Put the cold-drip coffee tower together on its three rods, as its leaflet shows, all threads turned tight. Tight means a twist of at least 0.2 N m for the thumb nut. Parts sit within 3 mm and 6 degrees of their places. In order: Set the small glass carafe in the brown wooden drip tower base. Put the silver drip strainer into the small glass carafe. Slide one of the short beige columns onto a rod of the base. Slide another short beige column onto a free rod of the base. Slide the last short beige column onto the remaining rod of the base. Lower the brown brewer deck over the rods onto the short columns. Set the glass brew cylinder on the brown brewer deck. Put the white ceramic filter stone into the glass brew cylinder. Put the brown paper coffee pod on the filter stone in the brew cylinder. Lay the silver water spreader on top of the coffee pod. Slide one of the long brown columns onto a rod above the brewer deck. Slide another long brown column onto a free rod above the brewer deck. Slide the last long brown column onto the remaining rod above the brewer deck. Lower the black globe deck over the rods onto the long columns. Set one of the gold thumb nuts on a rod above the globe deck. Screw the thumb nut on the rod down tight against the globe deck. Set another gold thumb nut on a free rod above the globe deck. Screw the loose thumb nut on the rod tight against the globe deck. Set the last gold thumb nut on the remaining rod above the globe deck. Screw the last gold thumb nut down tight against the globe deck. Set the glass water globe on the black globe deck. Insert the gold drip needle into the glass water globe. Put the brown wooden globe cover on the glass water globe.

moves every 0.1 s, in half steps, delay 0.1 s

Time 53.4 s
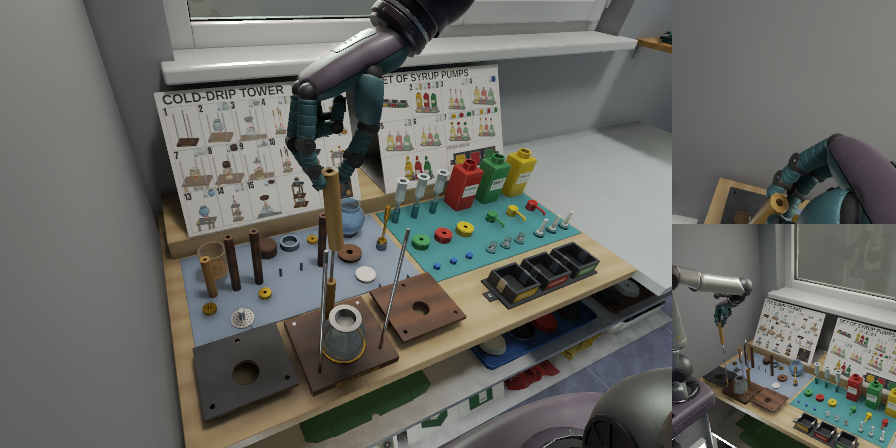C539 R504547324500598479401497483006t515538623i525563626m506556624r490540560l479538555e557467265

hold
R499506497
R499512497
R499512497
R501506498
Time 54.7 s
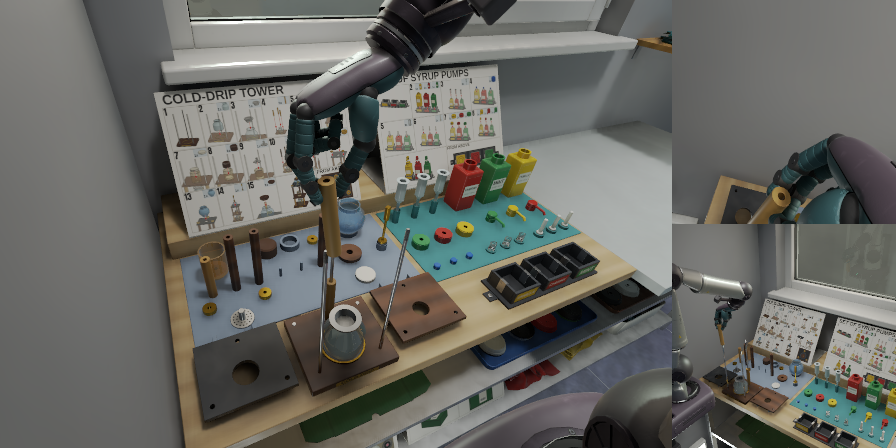C539 R504551324500598479401497483004t514540622i525563626m506554623r490540560l479538555e558467267

R501494498
R501486498t504510497
R503482499
R502482501
hold
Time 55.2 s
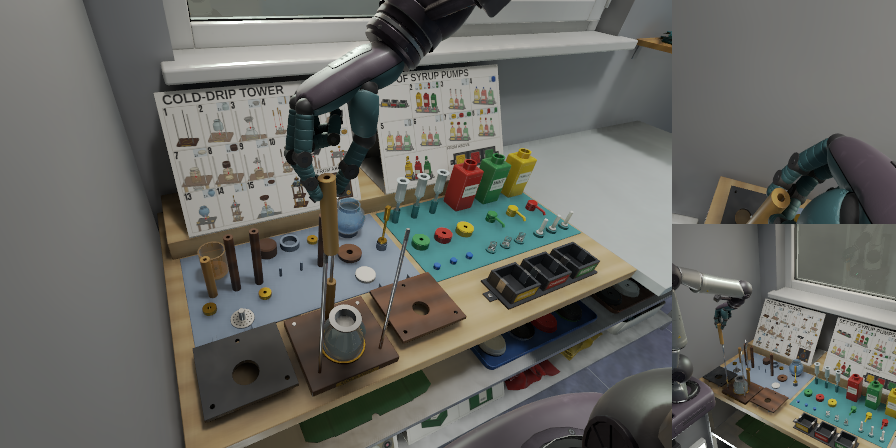C539 R504549324500598479401497483004t514540623i525563626m506553623r490540560l479538555e557467266

hold
hold
R504504500499500506500
R506508501501500512500
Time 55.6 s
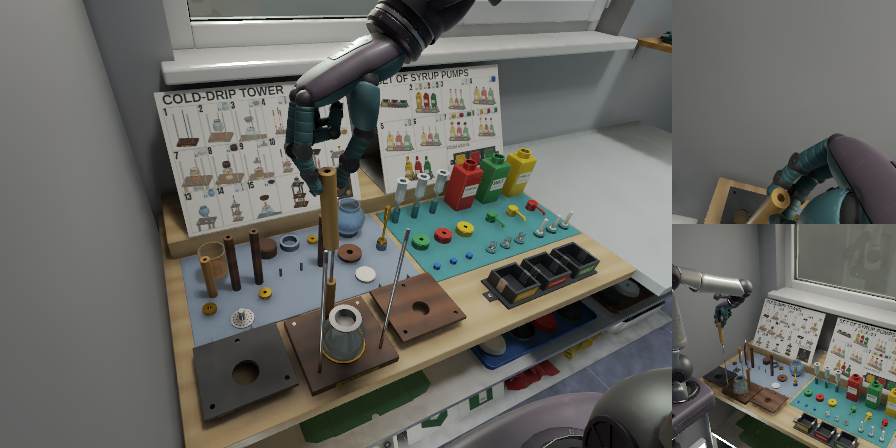C539 R504548324500598479401497483004t514540623i525563626m506553623r490540560l479538555e557467266

R507512503499500515500
R507510503500500513500
R505506503500500509500
R504504500
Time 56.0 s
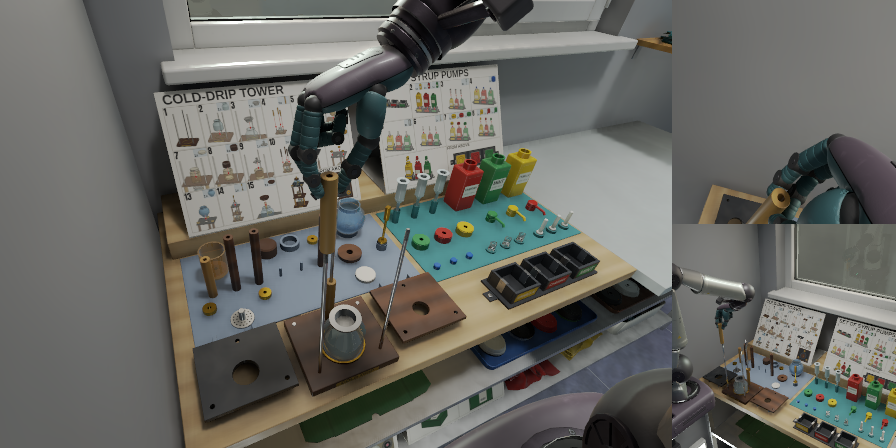C539 R504550325492597479402489483004t514540623i525563626m506553623r490540560l479538555e558467267

R503506499
R501512498
R501514498
R501512498
